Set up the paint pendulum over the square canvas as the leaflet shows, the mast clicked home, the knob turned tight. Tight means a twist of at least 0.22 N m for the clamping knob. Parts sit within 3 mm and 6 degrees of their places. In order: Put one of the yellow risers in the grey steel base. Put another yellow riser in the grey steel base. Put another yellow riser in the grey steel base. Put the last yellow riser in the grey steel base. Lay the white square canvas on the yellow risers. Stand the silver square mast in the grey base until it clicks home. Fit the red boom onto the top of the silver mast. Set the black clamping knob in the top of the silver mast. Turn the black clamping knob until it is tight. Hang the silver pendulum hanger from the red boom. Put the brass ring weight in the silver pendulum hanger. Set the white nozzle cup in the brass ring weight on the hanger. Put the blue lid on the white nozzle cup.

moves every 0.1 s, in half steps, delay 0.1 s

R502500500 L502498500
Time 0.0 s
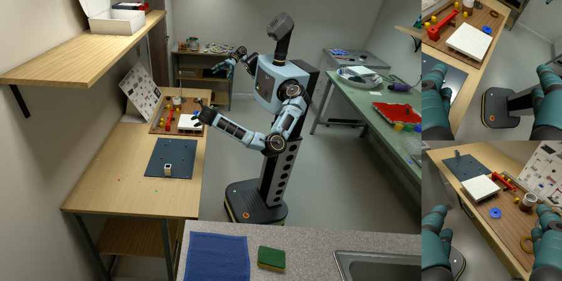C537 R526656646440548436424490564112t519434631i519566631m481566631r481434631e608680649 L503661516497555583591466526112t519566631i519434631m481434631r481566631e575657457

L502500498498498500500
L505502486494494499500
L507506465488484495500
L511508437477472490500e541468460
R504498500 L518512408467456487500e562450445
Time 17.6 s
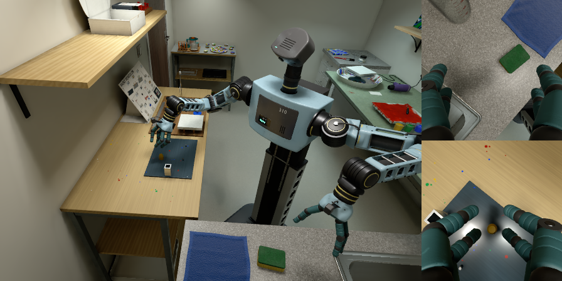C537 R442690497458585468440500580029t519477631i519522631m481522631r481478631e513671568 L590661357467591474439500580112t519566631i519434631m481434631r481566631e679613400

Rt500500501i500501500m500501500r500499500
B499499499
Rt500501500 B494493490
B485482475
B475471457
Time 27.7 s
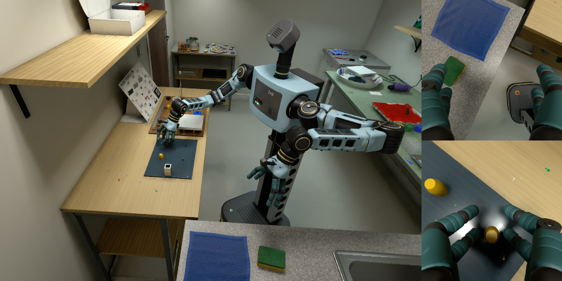C537 R443710527458585468440500580031t519476631i519523631m481524631r481476631e519678598 L555661399461591484463500593112t519566631i519434631m481434631r481566631e653613417

R500484502
R500468502t500497500
R500452502i500502500
R502432502e483488493
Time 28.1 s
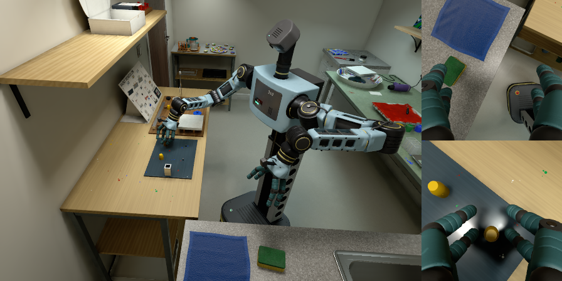C537 R443706527457585468440500580038t519473631i519527631m481527631r481473631e518677599 L555661399461591484463500593112t519566631i519434631m481434631r481566631e653613417

R502410502e475482490
R502398502e469478487
R502398502e467476487
R502414502t500505500i500495500m500496500r500504500
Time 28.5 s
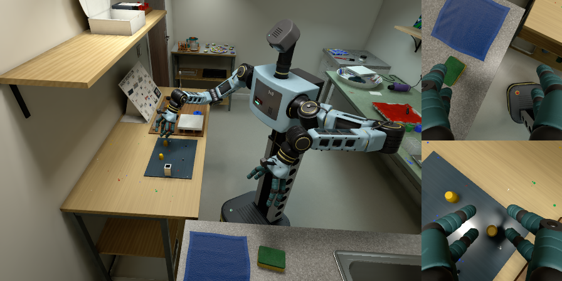C537 R443691527457585468440500580039t519472631i519527631m481527631r481473631e514674597 L555661399461591484463500593112t519566631i519434631m481434631r481566631e653613417

R502434502
R502458502t500501500i500498500m500498500r500502500
Rt500504499i500493498m500493498r500507498
Rt500502500i500497500m500498500r500503500
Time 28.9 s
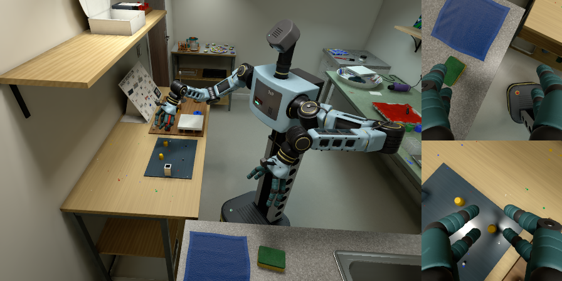C537 R443683527457585468440500580031t519476631i519523631m481523631r481477631e511671596 L555661399461591484463500593112t519566631i519434631m481434631r481566631e653613417

Rt500505499i500493498m500494499r500506499
Rt500499501i500501501m500501501r500499501
Ri500503501m500502501r500498501
Rt500498501
R500502506500502498500
R501506516501506494500i500501500e493484515
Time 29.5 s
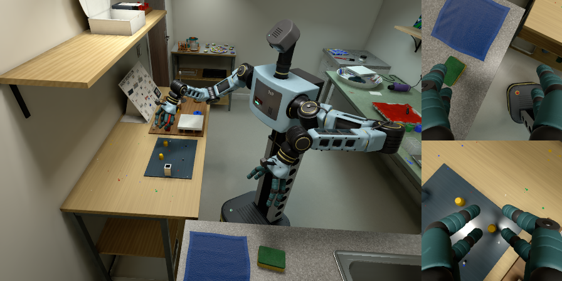C537 R443683527458585468440500580029t519477631i519522631m481522631r481478631e510671596 L555661399461591484463500593112t519566631i519434631m481434631r481566631e653613417

R499514534505512488500e487466535
R499524558506522479500e483444558
R498534593507536469500e484424578
R499538631509552461500e490404593
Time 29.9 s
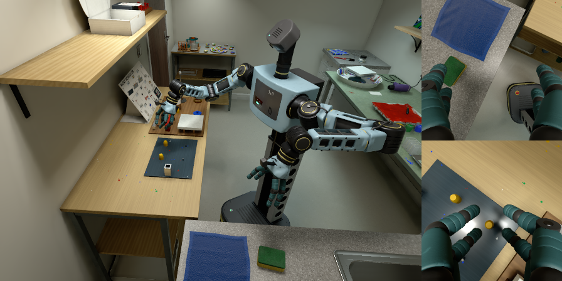C537 R443685532462588473446502584029t519477631i519522631m481522631r481478631e508664604 L555661399461591484463500593112t519566631i519434631m481434631r481566631e653613417

R502538670510570457500e503386604
R507530708510588453500e519372609
R517516735508604453500e537368605
R531500750505618457500e554368598
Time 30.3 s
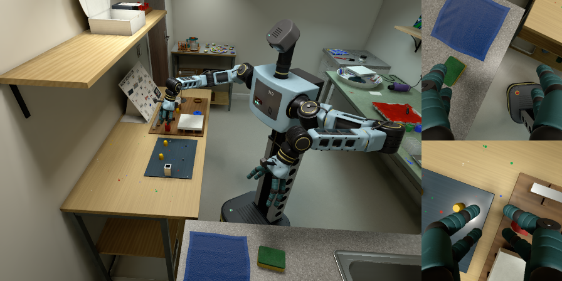C537 R443692559477597491483505598029t519477631i519522631m481522631r481478631e510645621 L555661399461591484463500593112t519566631i519434631m481434631r481566631e653613417

R543484747501624464500e569378587
R553472730498622470500e576390570
R557466698496612478500e575410556
R551466658497592484500e565434539
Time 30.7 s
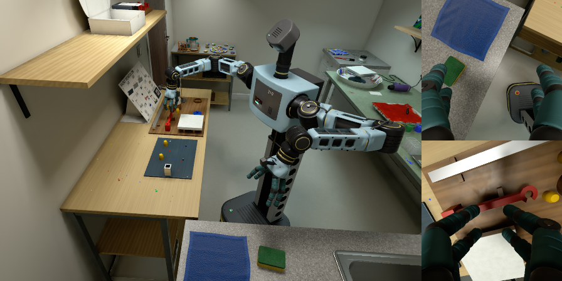C537 R449690598494600501549502587029t519477631i519522631m481522631r481478631e522625634 L555661399461591484463500593112t519566631i519434631m481434631r481566631e653613417

R541474611497568490500
R527484564498542494500
R514492529
hold
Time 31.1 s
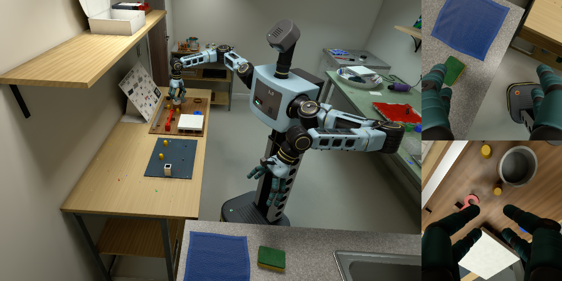C537 R455686616499600500578501563029t519477631i519523631m481522631r481478631e529620638 L555661399461591484463500593112t519566631i519434631m481434631r481566631e653613417

hold
hold
hold
hold
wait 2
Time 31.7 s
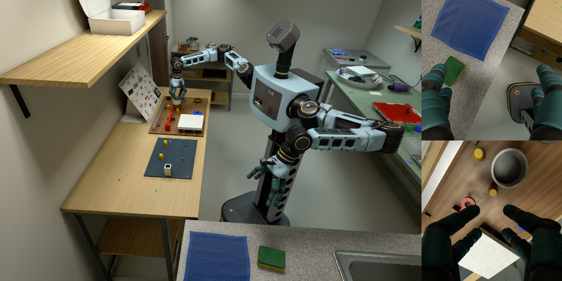C537 R456686617500600500579500562029t519477631i519523631m481522631r481478631e529619638 L555661399461591484463500593112t519566631i519434631m481434631r481566631e653613417

hold
R504510500
R504522500
R504544500
R502560500
R502560500
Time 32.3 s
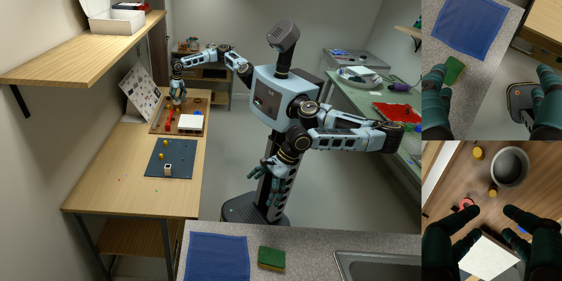C537 R456690617500600500579500562029t519477631i519523631m481522631r481478631e528620637 L555661399461591484463500593112t519566631i519434631m481434631r481566631e653613417

R502550500
R502530500
hold
hold
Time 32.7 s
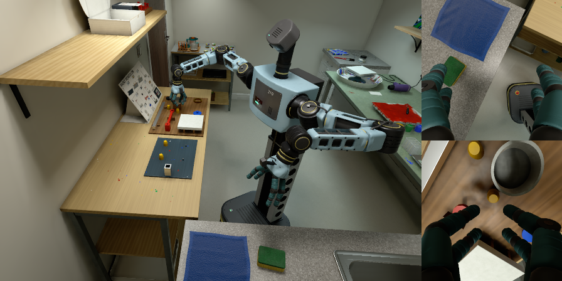C537 R456698617500600500578500562029t519477631i519523631m481522631r481478631e527622637 L555661399461591484463500593112t519566631i519434631m481434631r481566631e653613417

hold
hold
R504512500
R504528502
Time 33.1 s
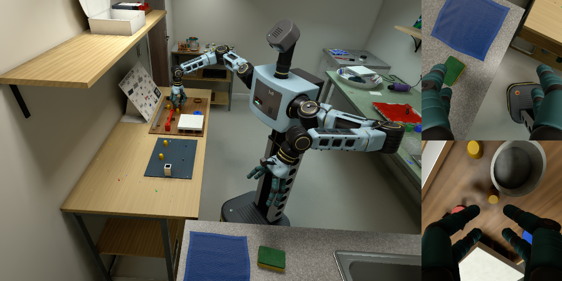C537 R456698617500600500579500562029t519477631i519523631m481522631r481478631e527622637 L555661399461591484463500593112t519566631i519434631m481434631r481566631e653613417

R506550501
R504564502
R504562502
R504552502
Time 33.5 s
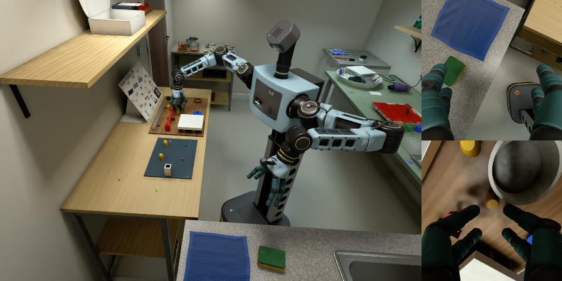C537 R456708617500600500579500562029t519477631i519523631m481522631r481478631e525624636 L555661399461591484463500593112t519566631i519434631m481434631r481566631e653613417

R504532502
hold
hold
Rt500506500i500495500m500495500r500505500
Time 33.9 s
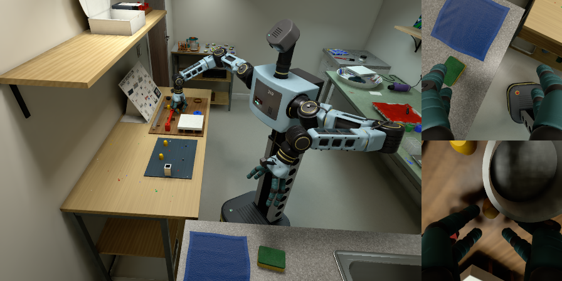C537 R457712617500600500579500562029t519477631i519523631m481522631r481478631e524625636 L555661399461591484463500593112t519566631i519434631m481434631r481566631e653613417

hold
Rt500506500i500495500m500495500r500505500
Rt500502499i500498499m500498499r500503499
Rt500505498i500493498m500494498r500506498
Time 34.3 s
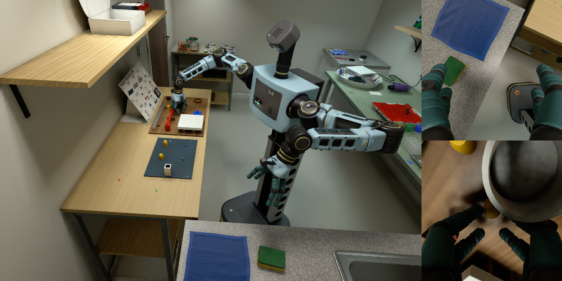C537 R457712617500600500578500562021t519482632i519519631m481518631r481483631e524625636 L555661399461591484463500593112t519566631i519434631m481434631r481566631e653613417

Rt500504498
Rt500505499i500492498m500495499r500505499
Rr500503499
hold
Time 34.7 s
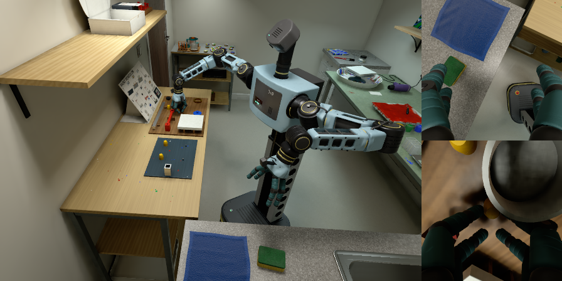C537 R457712617500600500578500562020t519483631i519519631m481512629r481488629e524625636 L555661399461591484463500593112t519566631i519434631m481434631r481566631e653613417

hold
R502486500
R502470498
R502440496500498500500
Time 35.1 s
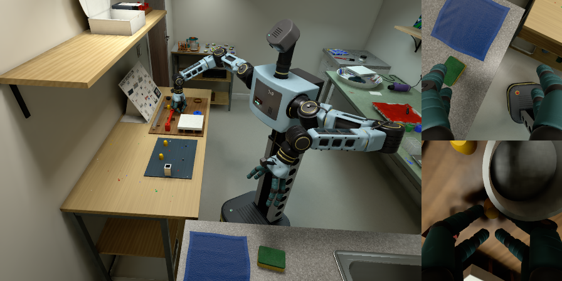C537 R456710617500600500578500562019t519483631i519519631m481512629r481489629e524625636 L555661399461591484463500593112t519566631i519434631m481434631r481566631e653613417

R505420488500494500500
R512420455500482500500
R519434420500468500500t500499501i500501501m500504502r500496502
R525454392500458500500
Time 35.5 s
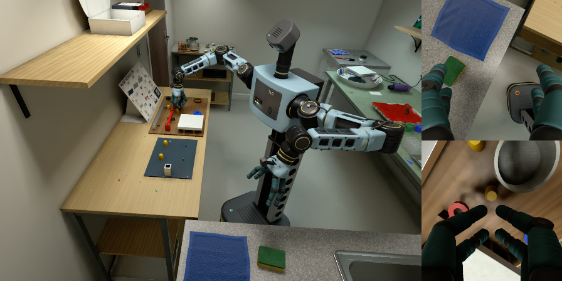C537 R458698611500600500573500568009t519487630i519512630m481512630r481488629e527621637 L555661399461591484463500593112t519566631i519434631m481434631r481566631e653613417

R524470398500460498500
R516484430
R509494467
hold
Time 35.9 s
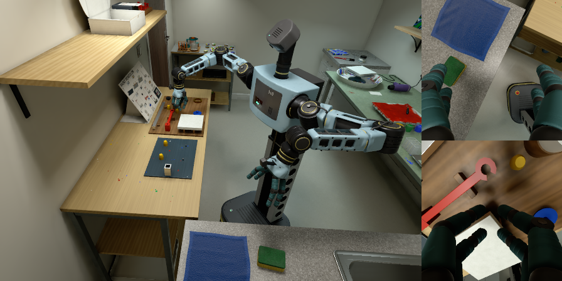C537 R460695598500600500561500580014t519485631i519515631m481515631r481485631e525623636 L555661399461591484463500593112t519566631i519434631m481434631r481566631e653613417

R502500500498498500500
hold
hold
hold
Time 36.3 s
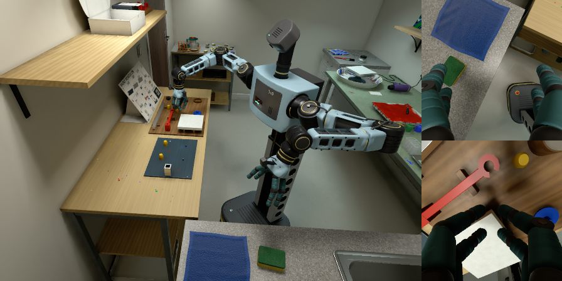C537 R460695598500600500560500580014t519485631i519515631m481516631r481485631e525623636 L555661399461591484463500593112t519566631i519434631m481434631r481566631e653613417

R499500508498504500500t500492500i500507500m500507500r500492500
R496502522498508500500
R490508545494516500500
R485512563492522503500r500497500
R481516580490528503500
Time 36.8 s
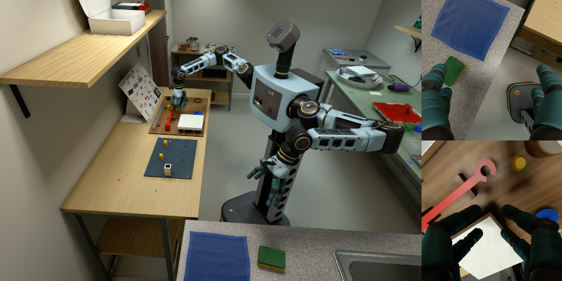C537 R459696602500600498564502577028t519478632i519522631m481522631r481478631e526622636 L555661399461591484463500593112t519566631i519434631m481434631r481566631e653613417

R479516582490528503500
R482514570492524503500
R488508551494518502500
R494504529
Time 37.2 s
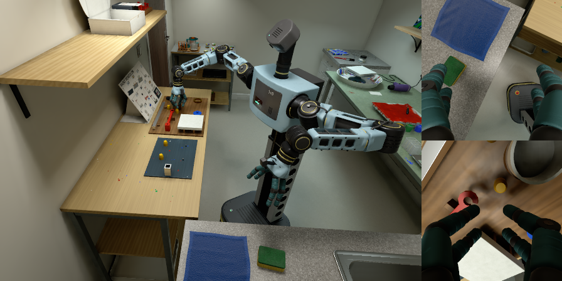C537 R456698614499600492574506566029t519477632i519522631m481522631r481478631e527621637 L555661399461591484463500593112t519566631i519434631m481434631r481566631e653613417

R499500514
hold
hold
hold
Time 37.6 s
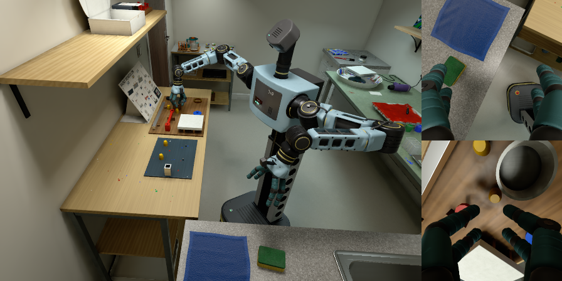C537 R455699616498600492576507564029t519477632i519522631m481522631r481478631e527620637 L555661399461591484463500593112t519566631i519434631m481434631r481566631e653613417

R502508500
R504518500
R506536501
R506550503
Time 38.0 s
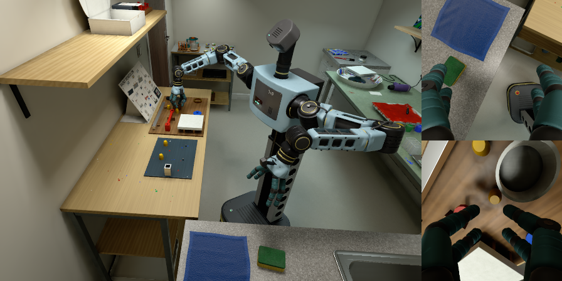C537 R455701616498600492576507564029t519477632i519522631m481522631r481478631e527621637 L555661399461591484463500593112t519566631i519434631m481434631r481566631e653613417

R506556501
R504552502
R504544500
R502532502
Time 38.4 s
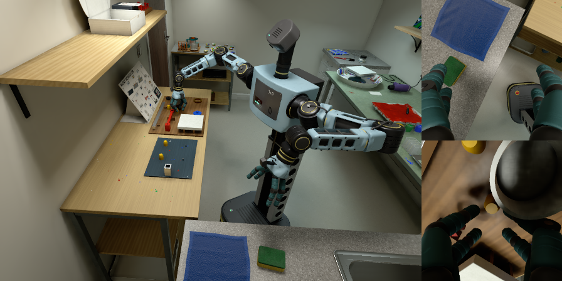C537 R455710617498600492576507564029t519477632i519522631m481522631r481478631e525624636 L555661399461591484463500593112t519566631i519434631m481434631r481566631e653613417

R504520500500500500500
hold
hold
Rt500506500i500495500m500494500r500505500
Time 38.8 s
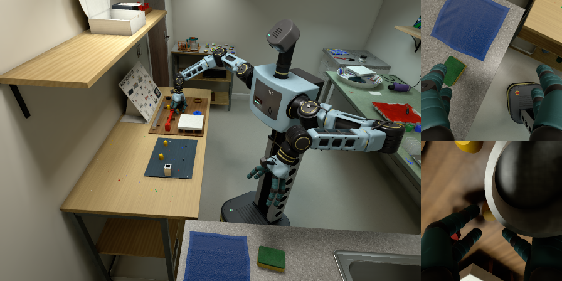C537 R456713617498600492576507564029t519477632i519522631m481522631r481478631e524625636 L555661399461591484463500593112t519566631i519434631m481434631r481566631e653613417

hold
Rt500506500i500495500r500505500
Rt500502499i500498499m500498499r500501499
Rt500504498i500493498m500495498r500505498
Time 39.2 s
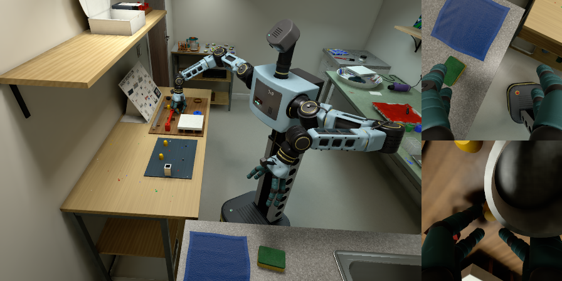C537 R456713617498600492576507564021t519482632i519519631m481517631r481482631e524625636 L555661399461591484463500593112t519566631i519434631m481434631r481566631e653613417

Rt500507497i500489496m500491496r500508497
Rm500492497
Rm500494498r500506498
hold
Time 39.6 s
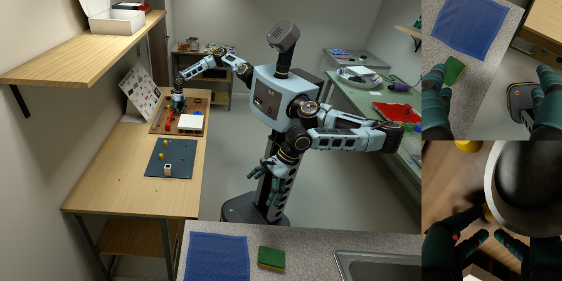C537 R456713617498600492576507564019t519483631i519518631m481509628r481490628e524625636 L555661399461591484463500593112t519566631i519434631m481434631r481566631e653613417

hold
R502488500r500501500
R502474500
R502452500
R502436496
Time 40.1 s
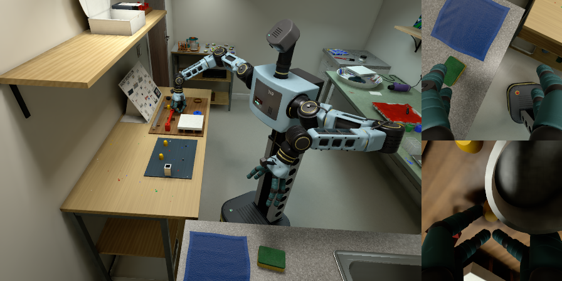C537 R456711617498600492576507564019t519483631i519518631m481508628r481491628e525623636 L555661399461591484463500593112t519566631i519434631m481434631r481566631e653613417

R506424479500492500500
R512424457500484500500
R520436424500470500500
R523456396500460500500
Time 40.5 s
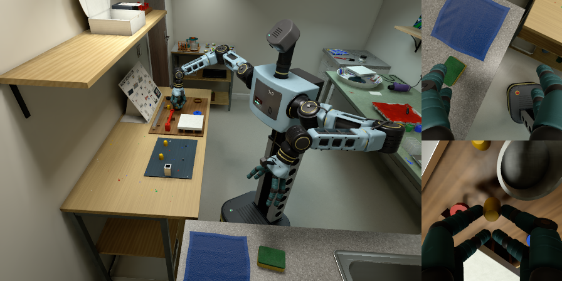C537 R457699613498600492573507568019t519483631i519518631m481508628r481491628e528620637 L555661399461591484463500593112t519566631i519434631m481434631r481566631e653613417

R528472377500452500500
R529482371500450500500
R531486369500448500500
R531492369498448498500
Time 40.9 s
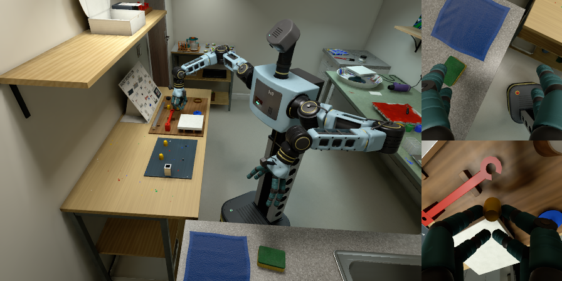C537 R461695594500600492553507584019t519483631i519518631m481508628r481491628e524623636 L555661399461591484463500593112t519566631i519434631m481434631r481566631e653613417

R531496367498448498500
R531500367498448500500
R531504367500450500500
R529506369500450500500e439562441
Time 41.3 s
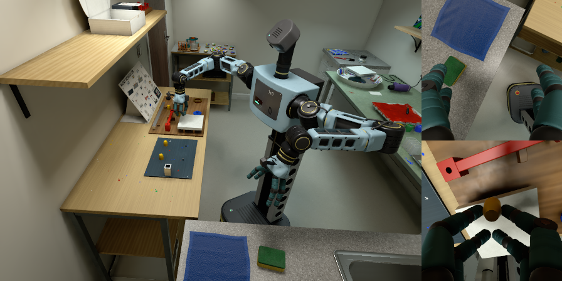C537 R466694572503600492527507596019t519483631i519518631m481508628r481491628e516633630 L555661399461591484463500593112t519566631i519434631m481434631r481566631e653613417

R529506367500450500500e438558433
R529506367498448500500
R531508367498448500500
R531510369498448500500
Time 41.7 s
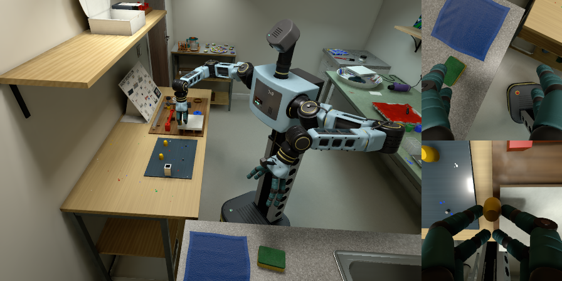C537 R470695551505600494499507600019t519483631i519518631m481508628r481491628e506642618 L555661399461591484463500593112t519566631i519434631m481434631r481566631e653613417

R531514369498450500500
R531518369498450502500
R531524369500450502500
R531526369500450502500
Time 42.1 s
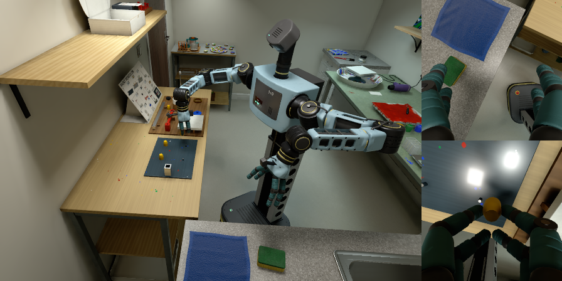C537 R475698529507600495471507595019t519483631i519518631m481508628r481491628e499650601 L555661399461591484463500593112t519566631i519434631m481434631r481566631e653613417

R530528375498452500500
R527528385498456500500
R521524412498464500500
R515518439498474502500
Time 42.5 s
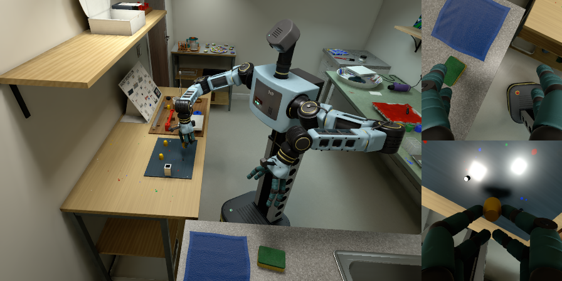C537 R480703509509600498447507584019t519483631i519518631m481508628r481491628e496653583 L555661399461591484463500593112t519566631i519434631m481434631r481566631e653613417

R509510467
hold
hold
hold
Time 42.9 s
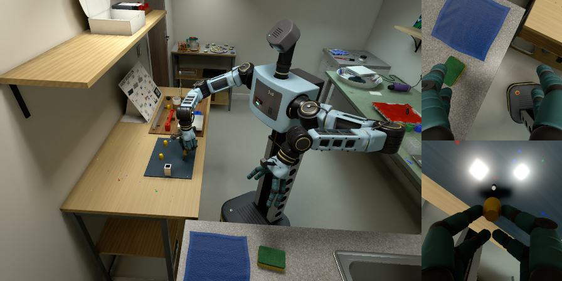C537 R482705503508600498440506580019t519483631i519518631m481508628r481491628e495654579 L555661399461591484463500593112t519566631i519434631m481434631r481566631e653613417

hold
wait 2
R500498504
R499498506
Ri500489496
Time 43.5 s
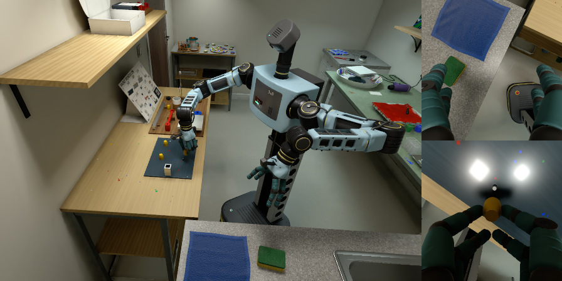C537 R481705503508600498440507580019t519483631i519518631m481508628r481491628e495654579 L555661399461591484463500593112t519566631i519434631m481434631r481566631e653613417

hold
hold
R494506497
R487512491
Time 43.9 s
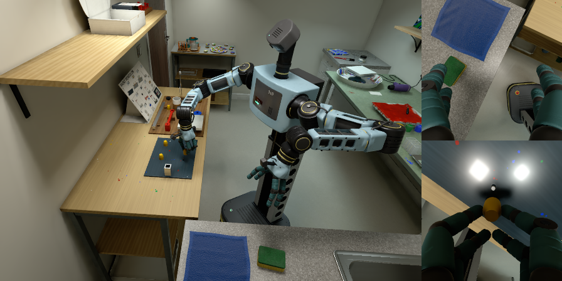C537 R481705503508600498440507580019t519483631i519518631m481508628r481491628e495654579 L555661399461591484463500593112t519566631i519434631m481434631r481566631e653613417

R481518488
R481522488
R487522493
R494522497
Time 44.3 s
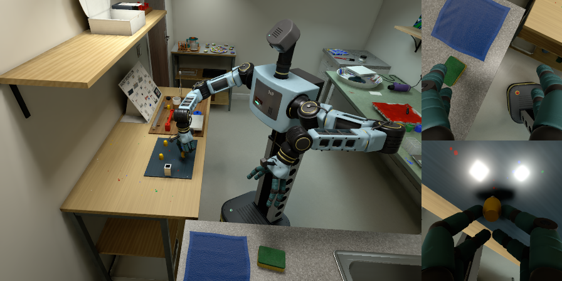C537 R478708501508600498440507580019t519483631i519518631m481508628r481491628e496654576 L555661399461591484463500593112t519566631i519434631m481434631r481566631e653613417

R498524500
R500524502
R500522504
R500518504
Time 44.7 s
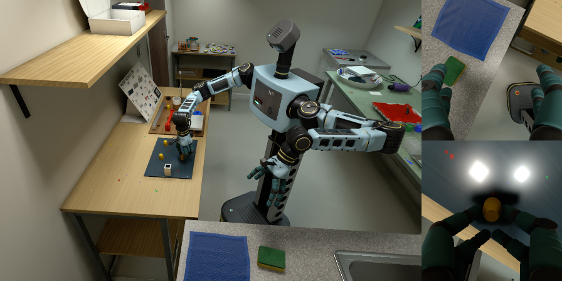C537 R478712501508600498440507580019t519483631i519518631m481508628r481491628e496656575 L555661399461591484463500593112t519566631i519434631m481434631r481566631e653613417

hold
R502506502
hold
hold
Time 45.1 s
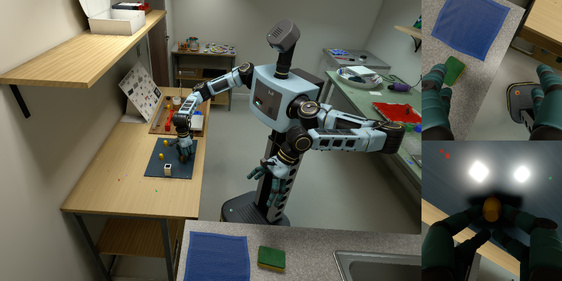C537 R478713501508600498440507580019t519483631i519518631m481508628r481491628e496656575 L555661399461591484463500593112t519566631i519434631m481434631r481566631e653613417

hold
Rt500503499i500494498
Rt500501500i500501500
Rt500498500i500502500m500502500r500498500
Rt500496500i500504500m500505500r500495500
Rt500493500i500506500m500510501r500490501
Rm500512502r500489502
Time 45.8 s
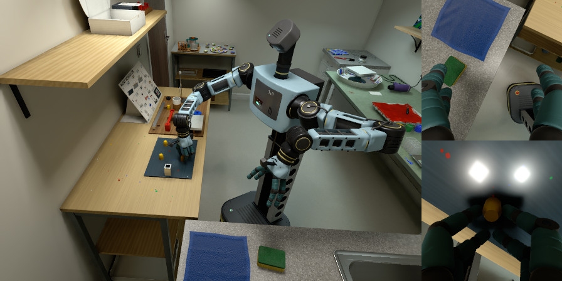C537 R478714501508600498440507580025t519480631i519521631m481511628r481489628e497656575 L555661399461591484463500593112t519566631i519434631m481434631r481566631e653613417

Rt500497500i500502500m500510502r500490502
Rm500508502r500493502
R500492502t500497500i500503500m500508502r500492502
R500484502r500494501
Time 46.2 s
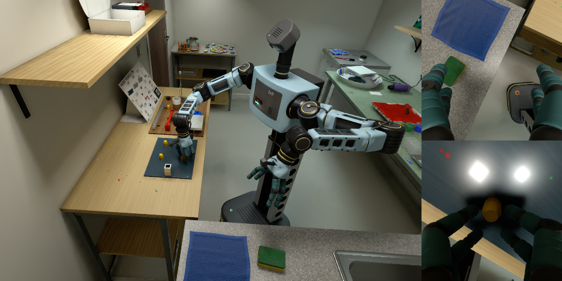C537 R478714501508600498440507580033t519476631i519524631m481522630r481478630e496656575 L555661399461591484463500593112t519566631i519434631m481434631r481566631e653613417

R500466502m500505501
R502448504
R502428504
R500414504
